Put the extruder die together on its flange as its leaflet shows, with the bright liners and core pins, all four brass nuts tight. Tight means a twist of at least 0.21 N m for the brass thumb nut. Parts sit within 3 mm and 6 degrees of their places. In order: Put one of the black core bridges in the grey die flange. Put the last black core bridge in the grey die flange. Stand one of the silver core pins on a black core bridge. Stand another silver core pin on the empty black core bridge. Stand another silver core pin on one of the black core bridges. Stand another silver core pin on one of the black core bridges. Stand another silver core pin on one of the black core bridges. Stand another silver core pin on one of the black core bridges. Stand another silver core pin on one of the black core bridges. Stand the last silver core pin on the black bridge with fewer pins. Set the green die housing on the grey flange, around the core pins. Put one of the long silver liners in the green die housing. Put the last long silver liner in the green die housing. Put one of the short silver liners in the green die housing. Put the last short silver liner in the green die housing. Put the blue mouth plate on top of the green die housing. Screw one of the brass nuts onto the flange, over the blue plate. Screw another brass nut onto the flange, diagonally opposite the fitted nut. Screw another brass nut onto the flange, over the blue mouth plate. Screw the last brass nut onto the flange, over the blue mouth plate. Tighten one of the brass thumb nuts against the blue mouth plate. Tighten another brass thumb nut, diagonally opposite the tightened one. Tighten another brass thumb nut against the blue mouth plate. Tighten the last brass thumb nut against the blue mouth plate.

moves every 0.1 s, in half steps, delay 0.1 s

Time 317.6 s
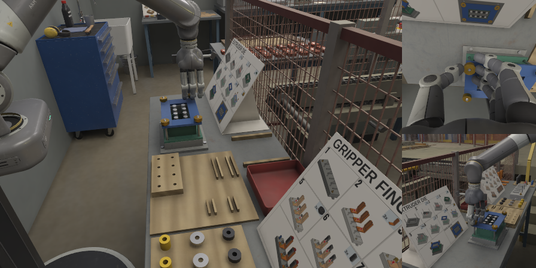C532 R487609502500600500505500400024t500477676i530519677m500524679r470518677e412495458

R501500498500614500500
R501500498500612500500
R501502498500612500500
R501502498500610500500
R501500498500578500500
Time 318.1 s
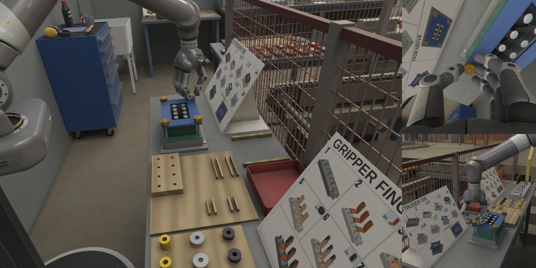C532 R488609502500600500414500449024t500477676i530519677m500524679r470518677e405499466

R501500498500532500500
hold
hold
R497500501498492499500t500503499m500495499
R496500500498480499500t500501500m500499500
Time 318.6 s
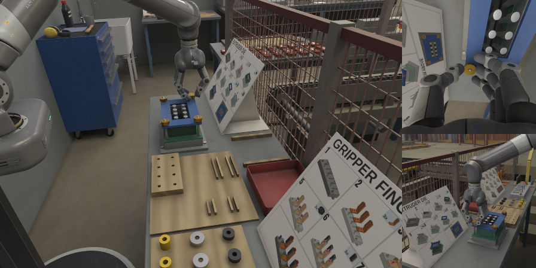C532 R488609502500600500402500482024t500477676i530519677m500524679r470518677e403501469

R496500500500456500500t500499500i500501500m500501500r500501500
R498500499502428501500t500498500i500503500m500503500r500503500
R498500499500406500500t500497500i500504500m500504500r500504500
R497500501500394500500t500495499i500506500m500505500r500506500
R497500501500390500500m500501500r500505501
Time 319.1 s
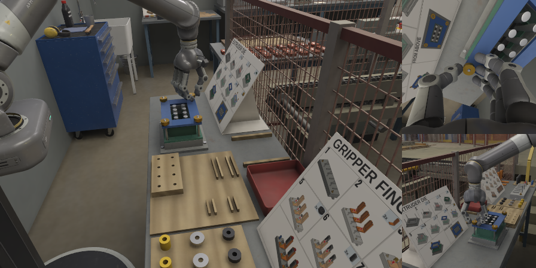C532 R487609502500600500424500435030t500474677i530521677m500527679r470521677e406498465

R503498499500390500500i500504500r500504500
R503500499500390500500t500499500i500502501r500503501
R500500500500390500500m500499499
R500500500500388500500
R500498500500388500500t500501500
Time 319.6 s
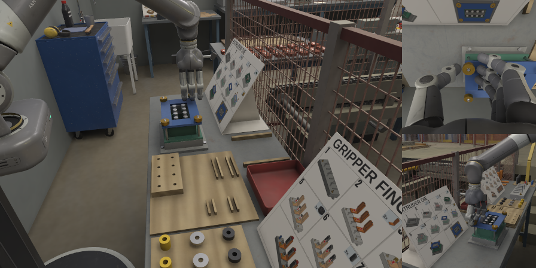C532 R487610502500600500520500402034t500470676i530527678m500528679r470527678e412494457

R500498500500390500500
R500500500500390500500
R500500500499390502500
R501500498499390502500
R500500500502390501500
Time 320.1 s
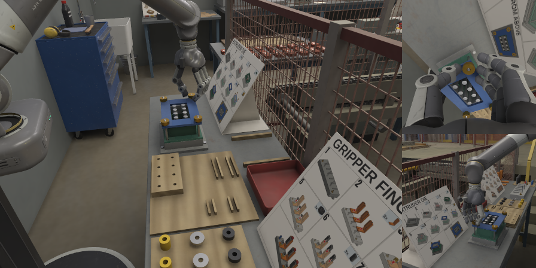C532 R487609502500600499595500470033t500471676i530527678m500527678r470527678e418493449

R500500500502392501500
R500498500500396500500
R500500500500396500500
R500500500500394500500
R500500500500394500500
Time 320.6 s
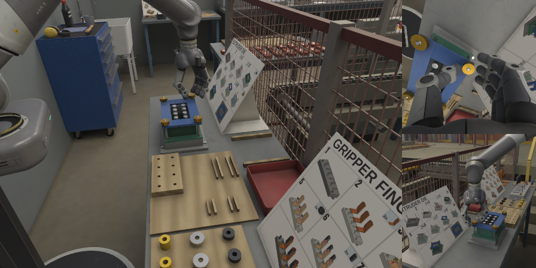C532 R487609502500600500575500567033t500471676i530527678m500527678r470527678e424492442

R500500500500394500500
R498500499500394500500
R498500499498396499500
R500500500498396499500
R500500500500394500500
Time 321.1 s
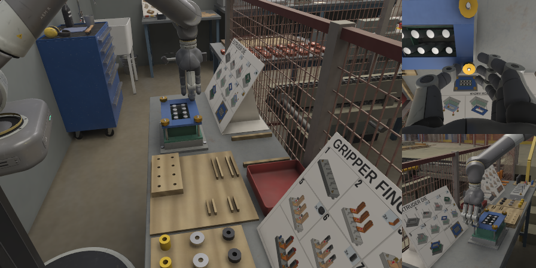C532 R487609502500600500483500598033t500471676i530527678m500527678r470527678e430493436

R501500498500394500500
R499500497500394500500
R500500500499396502500
R500500500500398500500
R500500500500398500500
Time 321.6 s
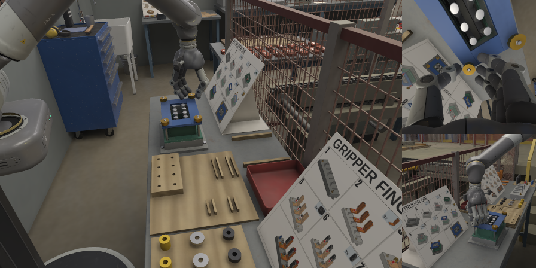C532 R487609502500600500407500537033t500471676i530527678m500527678r470527678e435496431

R498500499500398500500
R500500500500400500500e525518475
R500500500500426500500e526518473
R501500498500468500500
R500500500
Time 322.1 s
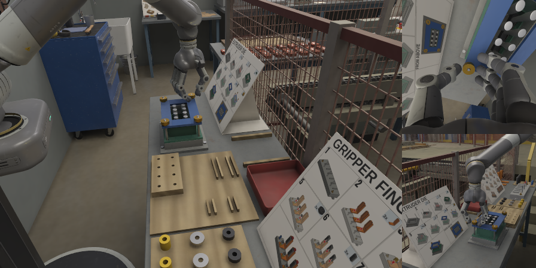C532 R487609502500600500413500451033t500471676i530527678m500527678r470527678e441499425

hold
Rt500501500i500499500r500498500
R501500498500506500500t500505500i500495500m500496500r500494500
R500500500500512500500i500495500
R499500502500534500500t500505500i500495500m500496500r500495500
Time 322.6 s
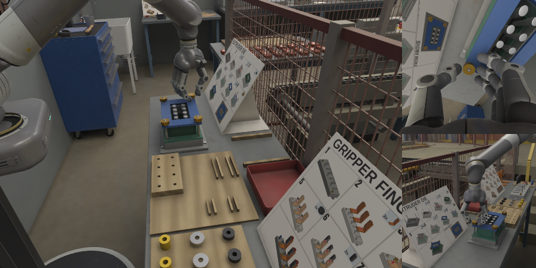C532 R487609502500600500413500450031t500472676i530525678m500527678r470525678e441500424

R500500500500562500500t500501500m500495500
R498500499500582500500t500505498i500498499m500498499r500498499
R498500499500594500500t500512496i500495498m500495498r500495498
R500500500500600500500t500516494i500493497m500493497r500493497
R500498500500602500500t500514495i500495498m500493498
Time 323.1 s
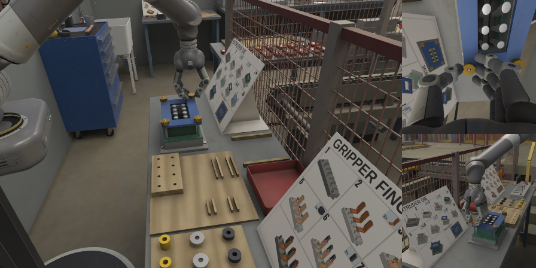C532 R487610502500600500400500508024t500476676i530519677m500523678r470519677e438497427

R497498501500602500500i500496499m500491498r500496499
R496498503500604500500t500510496i500499500
R498498504500604500500t500509497r500500501
R498498504500604500500t500508498i500501501
R500498504501606498500t500507498m500491498r500501501e484494516
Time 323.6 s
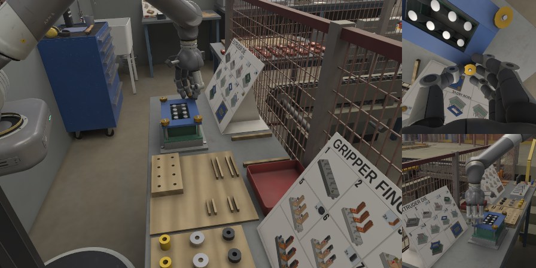C532 R487610501500600500452500588023t500478675i530514676m500525678r470513676e433495433

R501498503501606498500i500502501m500493498r500501500
R501498503500606500500t500507498m500495499
R503500504500606500500t500505499i500502501r500502501
R504500502500606500500r500502501
R502500501500606500500t500504499i500502501m500496499r500502501
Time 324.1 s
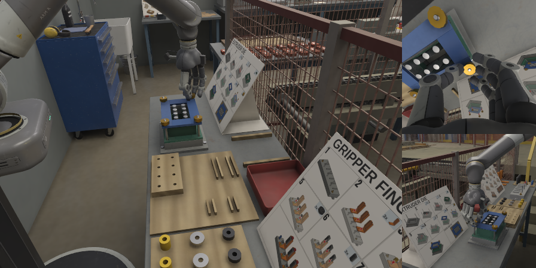C532 R487610502500600500550500587024t500477676i530516677m500524678r470514677e428493438

R502500501500606500500t500504498m500497499r500502500
R503500499501606498500i500502500
R503500499501606498500t500503499
R503500499500606500500t500505498m500496499
R503500499500608500500t500508498i500498500m500495499r500499500
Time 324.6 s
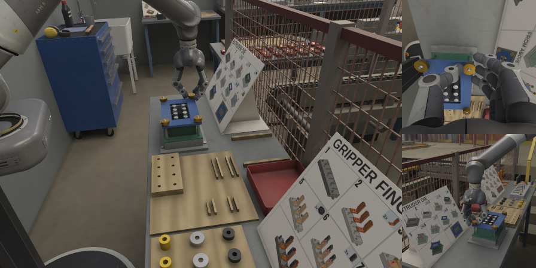C532 R487610502500600500600500503025t500476676i530518677m500524678r470517677e423492444

R501500498500610500500t500509497i500497499m500494498r500498499
R502500496500610500500
R502500496500612500500
R502500496500612500500r500499500
R502500496500612500500
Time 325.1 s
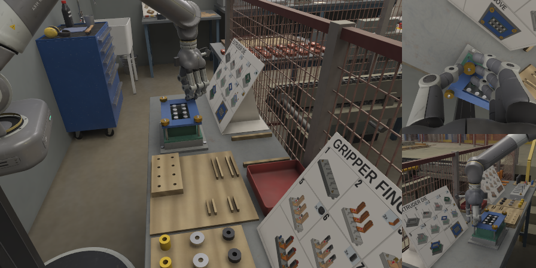C532 R487610502500600501553501415024t500476676i530516677m500523678r470515676e417493451

R500500496499612502500
R500500496497610501500
R499500497498610499500t500507498
R499500497500612500500
R499500497500612500500e479510525
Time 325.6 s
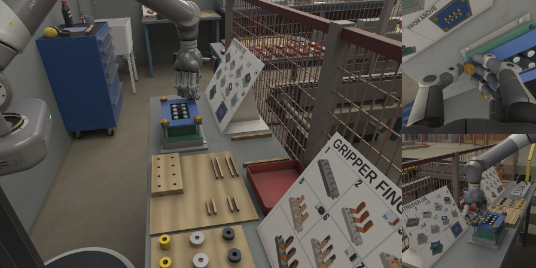C532 R487610502500600500451500413024t500477676i530516677m500524678r470515676e410495459

R499500497500610500500i500500501r500501501
R497500496500596500500
R498500499499554502500t500506498i500501500
R498500499499516502500m500495499
R498500499500502500500t500505498i500501500
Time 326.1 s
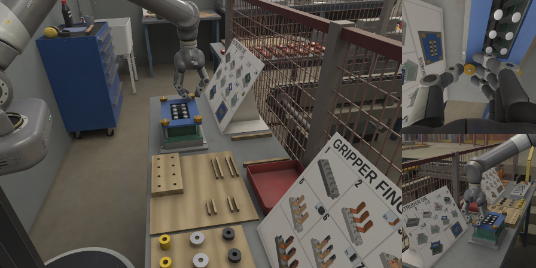C532 R487610502500600500402500482024t500477676i530516677m500524678r470516677e405499466

hold
hold
R498500499500492500500t500503499m500497499
R498500499500480500500t500501500m500499500e495504504
R498500499500454500500t500499500i500501500m500501500r500501500
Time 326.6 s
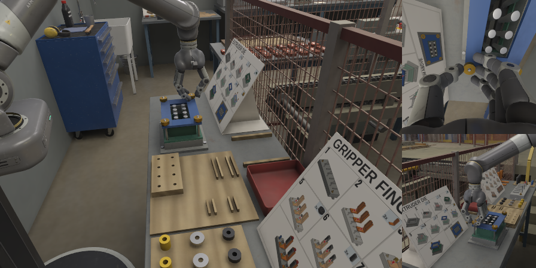C532 R487610502500600500402500481024t500476676i530517677m500524678r470516677e405498466

R498500499500428500500t500498500i500503500m500503500r500503500
R499500497500406500500t500497500i500504500m500505500r500504500
R501498498500394500500t500496500i500507500m500505500r500507500
R499498502500390500500t500496499i500507500m500501500r500508500
R500498500500390500500t500498500i500505501
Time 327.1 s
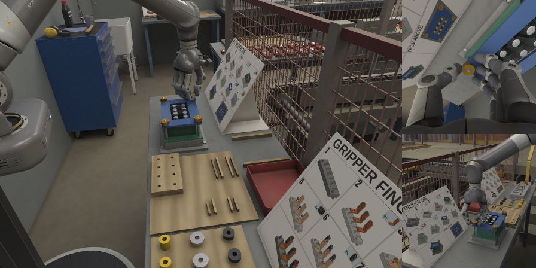C532 R487610502500600500439500421033t500472676i530521677m500528678r470520677e409496461

R501500498500390500500i500503501r500504501
R503500499500390500500t500501500
R500500500500388500500i500501500
R500498500500388500500
R500498500500390500500
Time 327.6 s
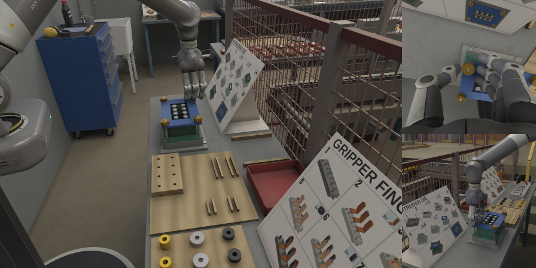C532 R487610502500600500540500408034t500470676i530526678m500528678r470527678e415493453

R502500501502390501500
R500500500502390501500
R500500500500390500500
R500500500500390500500
R500500500500392500500
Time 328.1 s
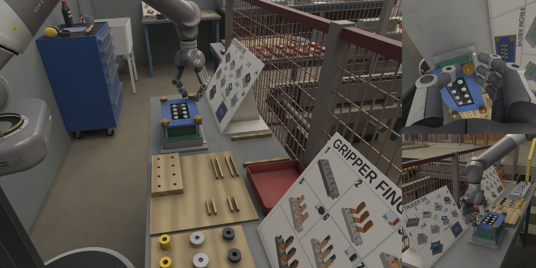C532 R487610502500600500600500491034t500471676i530527678m500528678r470527678e421492446

R501500498500394500500
R500500500500396500500
R500500500500396500500
R500500500498394499500
R498500499498394499500
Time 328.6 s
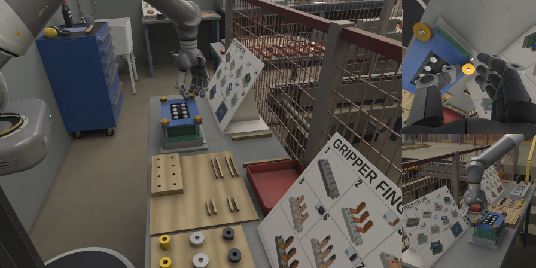C532 R487610502500600500560500580034t500471676i530527678m500528678r470527678e427493440

R498500499499394502500
R500500500499394502500
R500500500500396500500
R500500500500396500500
R498500499500396500500
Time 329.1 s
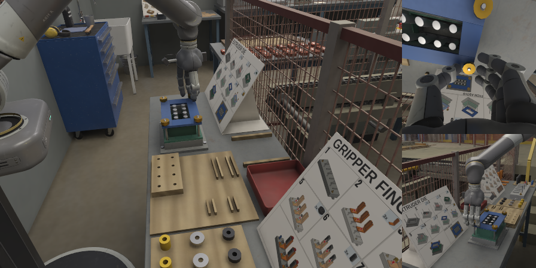C532 R487610502500600500463500593034t500471676i530527678m500528678r470527678e432494434

R500500500500396500500
R500500500500398500500
R501500498500400500500
R501500498500400500500
R498500499500398500500e530520471
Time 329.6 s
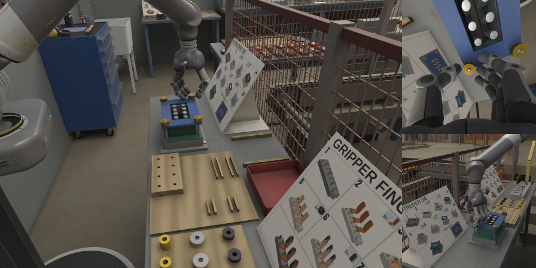C532 R487610502500600500402500520034t500471676i530527678m500528678r470527678e437497429

R498500499500398500500e548536454
R501500498500422500500e545538456
R503500499500464500500
hold
hold
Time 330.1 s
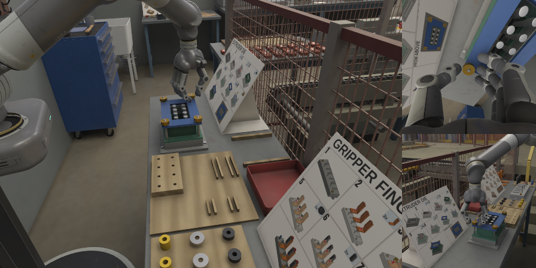C532 R487610502500600500415500448034t500471676i530527678m500528678r470527678e445504420

hold
R501500498500508500500t500506500i500495500m500495500r500494500
R500498500500520500500
R500498500500546500500t500506500i500495500m500494500r500494500
R500500500500572500500t500501500i500501500m500499500r500499500
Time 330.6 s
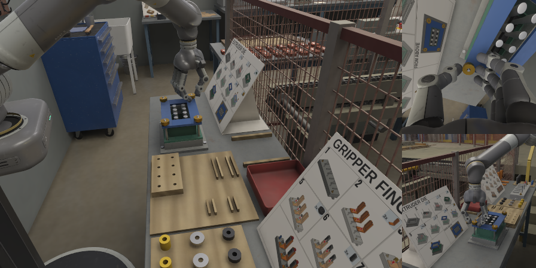C532 R487610502500600500411500454027t500474676i530524678m500524678r470523678e445503420

R497502501500588500500t500507497i500498499m500497498r500498498e470474529
R499500502500598500500t500512495i500495498m500494497r500495497e461468538
R499498502500602500500t500514495i500494498m500493498r500494498
R500498500500600500500t500514495i500495499m500492498
R497498501500600500500i500497499m500491497r500497499
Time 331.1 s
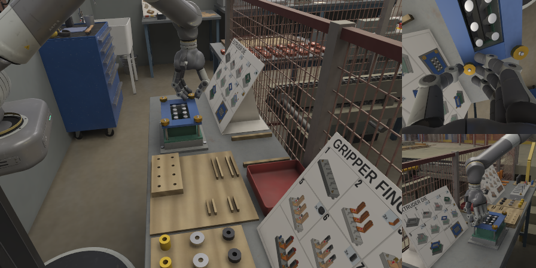C532 R487610502500600500407500536024t500477675i530519676m500524678r470517676e439498427

R496498503501602498500t500513495i500497499m500488496r500497499
R498498504501602498500t500512496i500498500m500488497r500498500
R499498502500602500500t500511496i500499500m500489497
R500498504500604500500t500510497i500501501m500490498r500501501
R501498503500606500500t500509497
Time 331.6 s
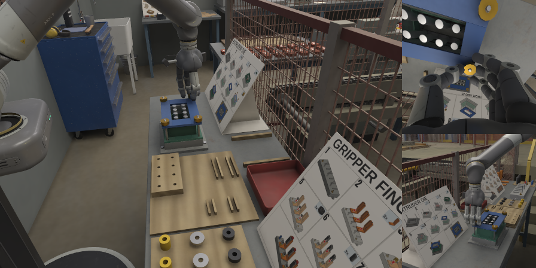C532 R487610502500600500477500597023t500478675i530515676m500524678r470513676e434495432

R501498503500606500500t500508497i500502501m500491498r500502501
R503498504500606500500t500507498m500493498r500502501
R504498502501606498500i500502501r500502501
R504498502501606498500t500507498
R503500499500606500500t500507498i500502500r500502500
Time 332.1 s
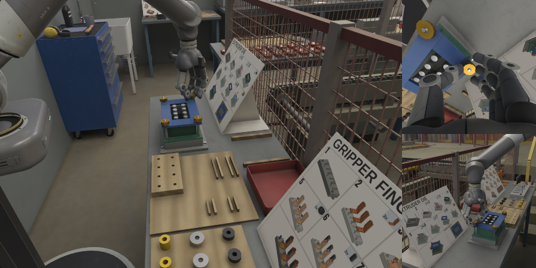C532 R487610502500600500571500571024t500476676i530517677m500524678r470515677e428493438

R503500499500606500500t500506498m500494498
R503500499500606500500
R503500499500606500500
R504500497500608500500t500507497
R502500496498610499500t500509497i500499500m500493498r500499500
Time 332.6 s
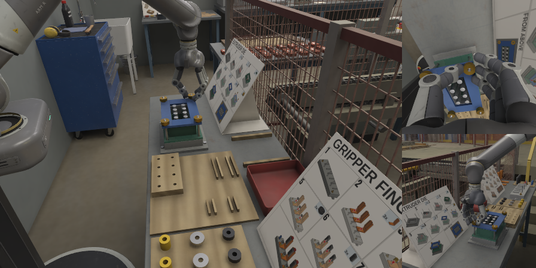C532 R487610502500600500597500477024t500476676i530519677m500524678r470517677e423492445

R502500496498610499500
R502500496500610500500t500510497i500498500r500498500e482502520
R502500496500612500500
R500500496500612500500t500508497
R500500496500610500500i500501500r500501500
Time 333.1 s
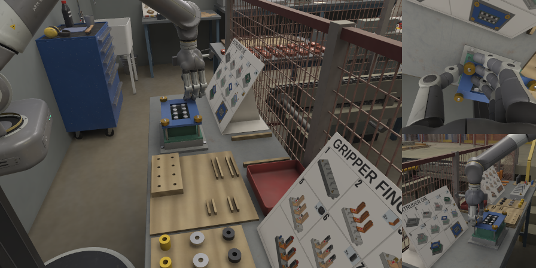C532 R487610502500600500527500404024t500477676i530517677m500524678r470516677e417493451

R500500496500610500500t500507498
R500500496499612502500t500506498m500494498
R499500497499612502500
R497500496498612499500t500507498
R497500496498612499500
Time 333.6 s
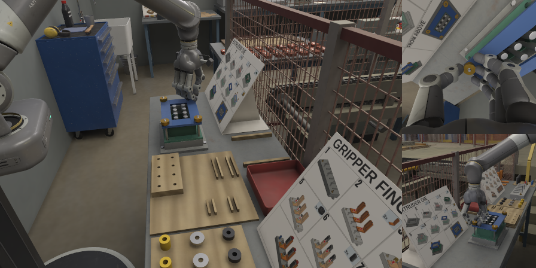C532 R487610502500600501429500430024t500476676i530518677m500524678r470517677e411495459

R498500499500584500500t500508497m500493498r500499500
R498500499500540500500
hold
hold
R498498499500490500500t500506498m500494499
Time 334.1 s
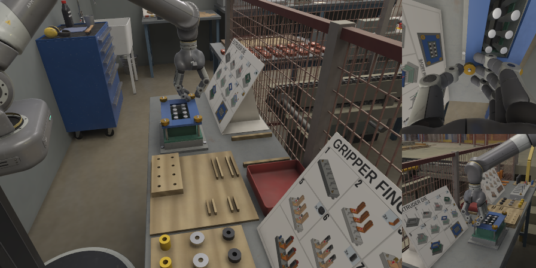C532 R487610502500600500401500483024t500477676i530518677m500524678r470516677e406498465

R498498499500478500500t500502500m500498500e499502502
R498498499500454500500t500499500i500501500m500501500r500501500
R498500499500428500500t500498500i500503500m500502500r500503500
R499500497500406500500t500497499i500504500m500504499r500504500
R498500499500394500500t500496499i500505500m500505499r500505500
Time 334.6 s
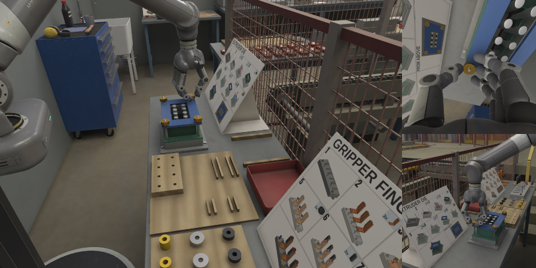C532 R487610502500600500413500451027t500475676i530519677m500525679r470517677e407497463

R499500502500390500500t500496500i500505501m500503500r500508501
R500498500500390500500t500497500i500504501m500500501
R501498498500390500500t500499500i500503501m500499500r500505501
R501500498500388500500m500498500
R500500500500388500500i500502500
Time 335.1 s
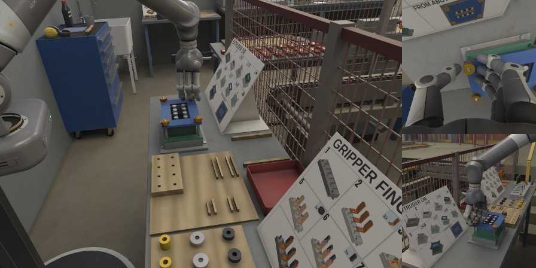C532 R487610502500600500498500400035t500470676i530525678m500528678r470525678e414494455

R502500501500390500500r500501500
R500500500500390500500
R500500500500390500500
R500500500500390500500
R500498500500390500500
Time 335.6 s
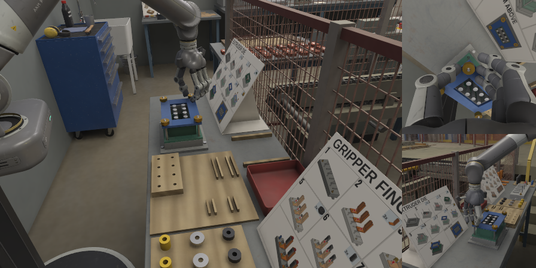C532 R487610502500600500587500450033t500470676i530527678m500527678r470527678e420493448

R500498500499390502500
R500500500499392502500
R500502500500394500500
R500500500500394500500
R498498499500394500500
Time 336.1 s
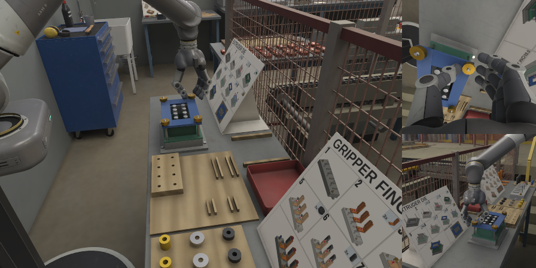C532 R487610502500600500586500550033t500470676i530527678m500527678r470527678e426493441

R500500500500394500500
R500502500500396500500
R500500500500396500500
R500500500500394500500
R501500498500394500500
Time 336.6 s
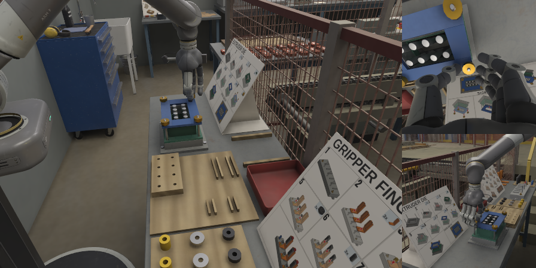C532 R487610502500600500503500600033t500470676i530527678m500527678r470527678e431494435

R501500498500394500500
R498500499500396500500
R498500499500398500500
R500500500498398499500
R500500500498398499500
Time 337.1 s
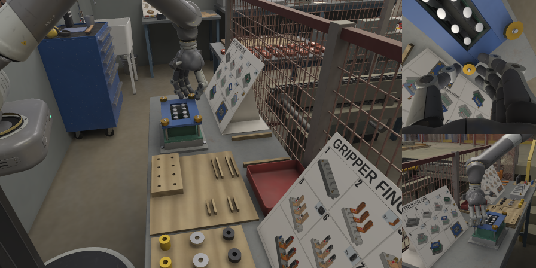C532 R487610502500600500417500556033t500470676i530527678m500527678r470527678e436496430

R500500500500400500500
R498500499499398502500e536526463
R498500499499396502500e558548445
R503500499500422500500e547544453
R503500499
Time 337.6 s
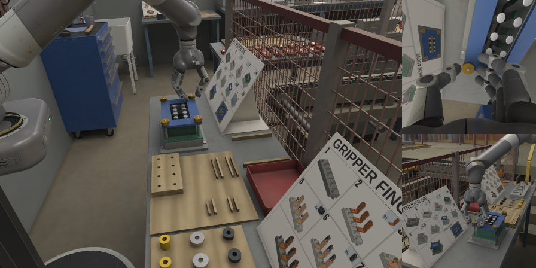C532 R487610502500600500408500462033t500470676i530527678m500527678r470527678e445503421

R499500502500494500500
R499500502
Rt500501500m500499500r500499500
R501500498500506500500t500505500i500495500m500495500r500495500
R498500499500512500500m500495500
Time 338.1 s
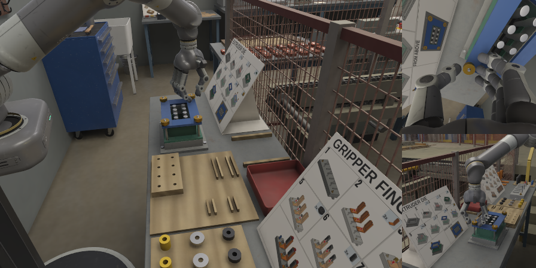C532 R487610502500600500414500448033t500470676i530527678m500527678r470527678e447505419

R498500499500534500500t500505500m500495500r500495500
R500500500500562500500t500502500i500499500m500499500r500499500
R499500502500582500500t500508497i500497499m500496498r500497499e479480521
R499500502500594500500t500515495i500494498m500491497r500494498e465466535
R499498502500600500500t500517493i500492497m500489496r500492497
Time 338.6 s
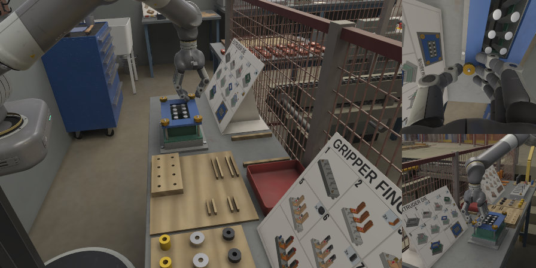C532 R487610502500600500401500490025t500475676i530522678m500523678r470521678e445503421

R499498502500602500500t500515494
R499498502501602498500t500515494i500496499m500487496r500496499
R499498502501600498500t500513495
R498498504500600500500t500511496i500500501m500487496r500500501
R500498504500602500500m500487497
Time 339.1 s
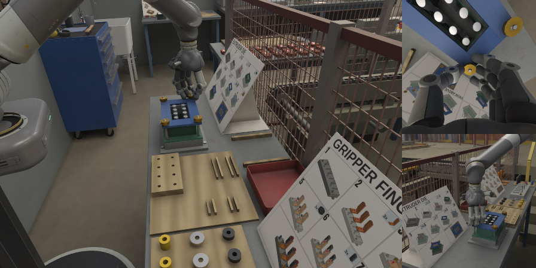C532 R487610502500600500435500576023t500478675i530514675m500524678r470513675e438498428

R500498504500602500500t500510497i500501501m500488497
R501498503501602498500r500501500
R501498503501604498500t500509497i500501500m500490497
R504498502500604500500t500508497i500502500r500502500
R504498502500604500500m500491498
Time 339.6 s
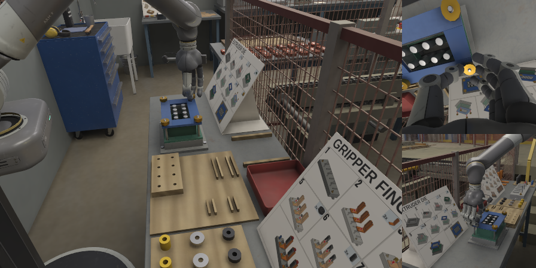C532 R487610502500600500528500596023t500477675i530515676m500523678r470514676e433495433

R504498502500606500500r500502501
R503498499500606500500
R503498499500606500500t500510497m500491497r500500501
R503498499500606500500e484498516
R504498497500606500500
